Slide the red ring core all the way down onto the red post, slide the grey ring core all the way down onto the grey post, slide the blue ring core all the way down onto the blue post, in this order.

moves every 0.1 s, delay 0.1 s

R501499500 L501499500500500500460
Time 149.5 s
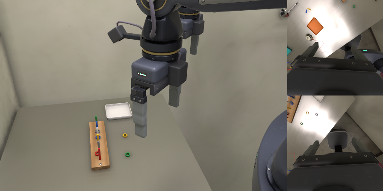C531 R533588446500600500555500584110e610514452 L510582359500600500555500584110e581510328

L500501502500501500460
L497504506500502500460
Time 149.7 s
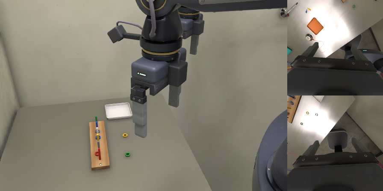C531 R533587446500600500555500584110e610514452 L510582359500600500555500584110e581510328

L490509513500504500500
L483514520500508500460
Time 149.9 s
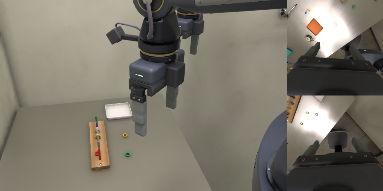C531 R533587446500600500555500584110e610514452 L509583360500600500556500583099e579510329

L478518524500513500460
L477520526500516501460
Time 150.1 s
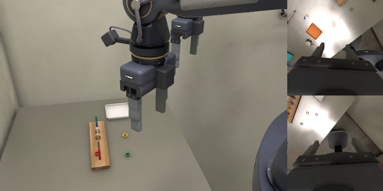C531 R533588446500600500555500584110e610514452 L504586365501600500562500579063e574511331

L478520525500518501470
L480518523500519501500
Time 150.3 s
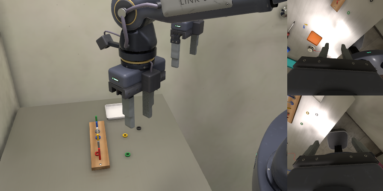C531 R533588446500600500555500584110e610514452 L499591370500600500571500570034e567511334

L481516521501519501500
L483516520501519500500
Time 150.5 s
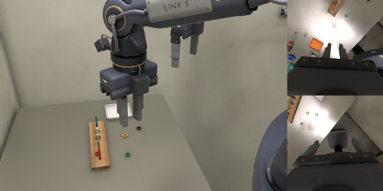C531 R533588446500600500555500584110e610514452 L494595375500600500580500560026e561512337

L483516519500519500500
L484516519500518501500
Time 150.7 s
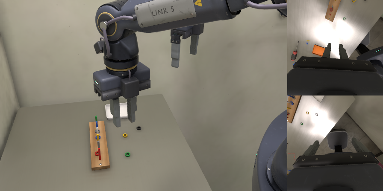C531 R533587446500600500555500584110e610514452 L490598379501600500588499548026e555514340

L484516518500518501500
L484516518500519501500
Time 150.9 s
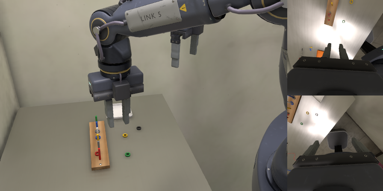C531 R533588446500600500555500584110e610514452 L488601382501600500592500539026e550516343

L484517518500519500500
L484518519500519500500
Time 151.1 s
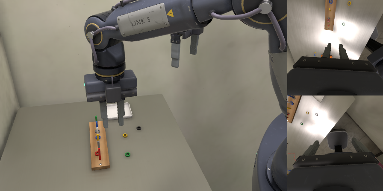C531 R533588446500600500555500584110e610514452 L484605386500600500597500526026e545518345

L484521520500519500500
L483522520501519501500
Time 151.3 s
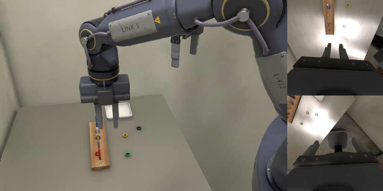C531 R533588446500600500555500584110e610514452 L479610390501600500600499509026e540521348

L483525519501518501500
L484528519500516501500
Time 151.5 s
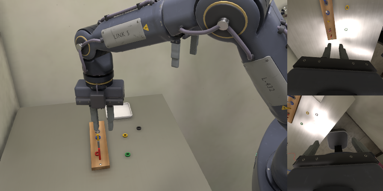C531 R533588446500600500555500584110e610514452 L475615394500600500600500495026e535525351

L487528516500512501500
L491525511500509500500
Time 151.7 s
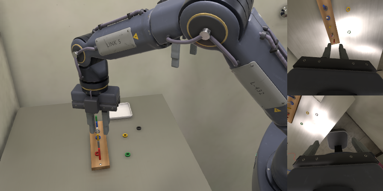C531 R533588446500600500555500584110e610514452 L472621398500600500599500485026e530529354

L495519506500506500500
L498513503
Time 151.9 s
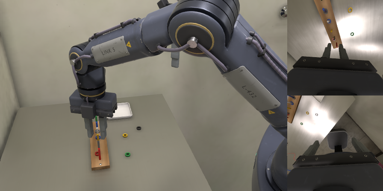C531 R533588446500600500555500584110e610514452 L470626400501600500598499479026e526533356

L500506501500501501500
hold
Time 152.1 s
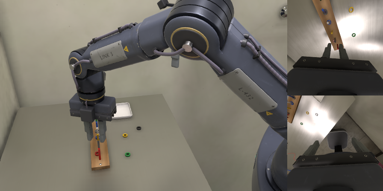C531 R533588446500600500555500584110e610514452 L470629401501600500597499477026e525534357

hold
hold
hold
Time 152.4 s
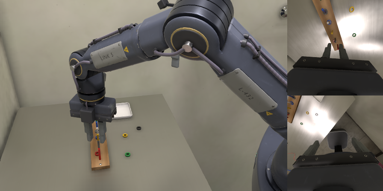C531 R533588446500600500555500584110e610514452 L470629401500600500597500477026e525534357

hold
hold
L502499500
L503498500
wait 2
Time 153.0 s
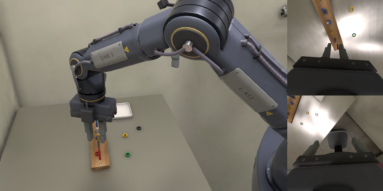C531 R533588446500600500555500584110e610514452 L470629401500600500597500477026e525534357

hold
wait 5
L500501500
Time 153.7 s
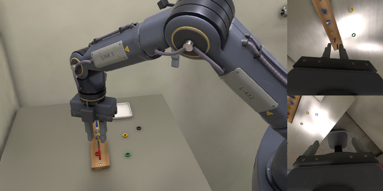C531 R533588446500600500555500584110e610514452 L470628401500600500597500477026e525534357

L499505500
L500513499
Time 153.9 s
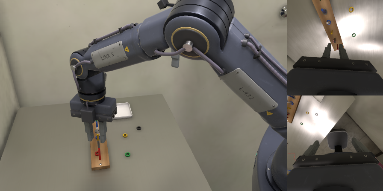C531 R533588446500600500555500584110e610514452 L470629401500600500597500477026e525534357

L501520499
L501523500
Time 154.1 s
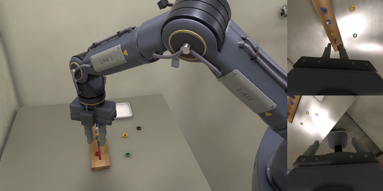C531 R533588446500600500555500584110e610514452 L470632400500600500597500477026e524535358

L501521500
L501515500
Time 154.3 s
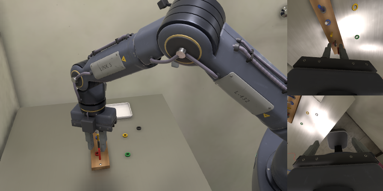C531 R533588446500600500555500584110e610514452 L469637400500600500597500477026e522537358

L501509500
hold
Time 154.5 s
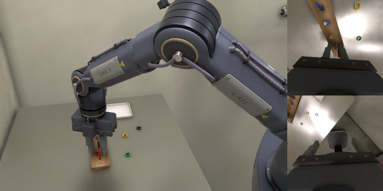C531 R533588446500600500555500584110e610514452 L469640400500600500597500477026e521539359

hold
hold
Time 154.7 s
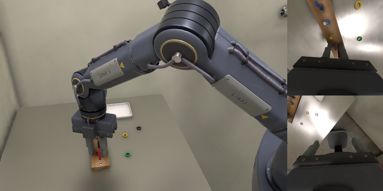C531 R533588446500600500555500584110e610514452 L469641400500600500597500477026e521540359

L501499501500500500483
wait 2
L502499500
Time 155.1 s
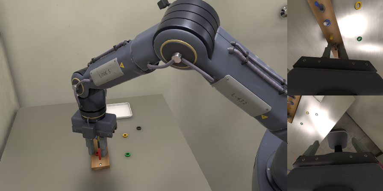C531 R533588446500600500555500584110e610514452 L469641400500600500597500477026e521540359

hold
hold
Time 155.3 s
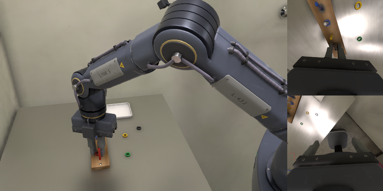C531 R533588446500600500555500584110e610514452 L470641400500600500597500477015e521540359

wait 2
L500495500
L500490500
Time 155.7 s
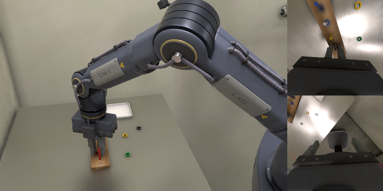C531 R533588446500600500555500584110e610514452 L470641400500600500597500477015e521540359

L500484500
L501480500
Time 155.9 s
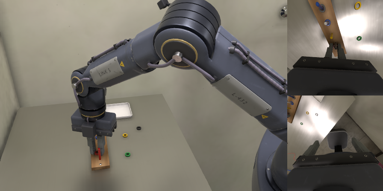C531 R533588446500600500555500584110e610514452 L469640400500600500597500477015e521539359

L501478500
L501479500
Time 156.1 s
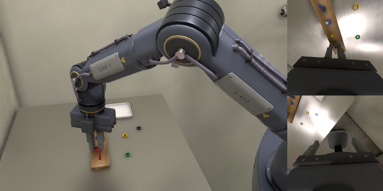C531 R533588446500600500555500584110e610514452 L469636400500600500597500477015e522537358

L503484497500496500500
L504489494500492500500
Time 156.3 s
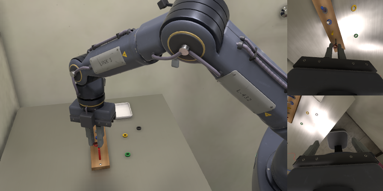C531 R533588446500600500555500584110e610514452 L469631400500600500597500477016e524536358

L505494492500488500500
L506497492500487500500
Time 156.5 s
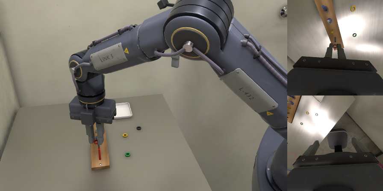C531 R533588446500600500555500584110e610514452 L470629399500600500598500483015e525534357

L506500493500488500500
L505502493500491500500
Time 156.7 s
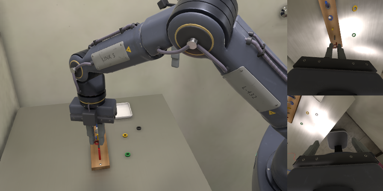C531 R533588446500600500555500584110e610514452 L471629397500600500600500492015e526533356

L503504495500494500500
L502504497500496500500
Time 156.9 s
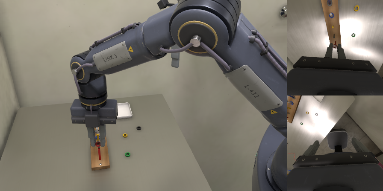C531 R533588446500600500555500584110e610514452 L472629396500600500600500499015e527532356

L502502500
hold
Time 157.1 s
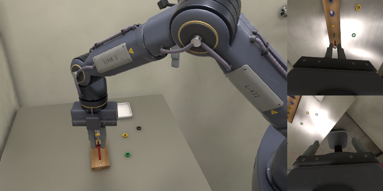C531 R533588446500600500555500584110e610514452 L472630395500600500600500502015e527532355

hold
hold
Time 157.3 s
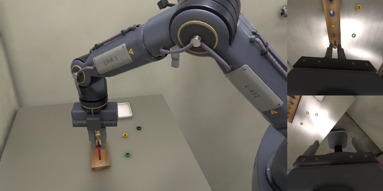C531 R533588446500600500555500584110e610514452 L472630395500600500600500503015e527532356

hold
L501500500
L501501500
L501503500
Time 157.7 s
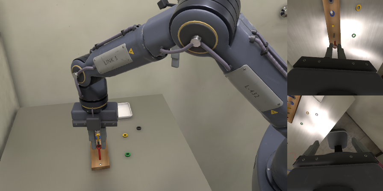C531 R533588446500600500555500584110e610514452 L472631395500600500600500503015e527532356

L502505500
L502508500
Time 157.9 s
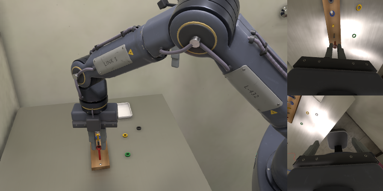C531 R533588446500600500555500584110e610514452 L472632395500600500600500503015e527532356

L501512500
L501515500
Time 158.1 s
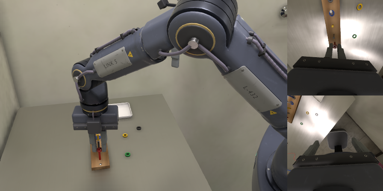C531 R533588446500600500555500584110e610514452 L472633395500600500600500503015e526533356

L501517500
L502515500
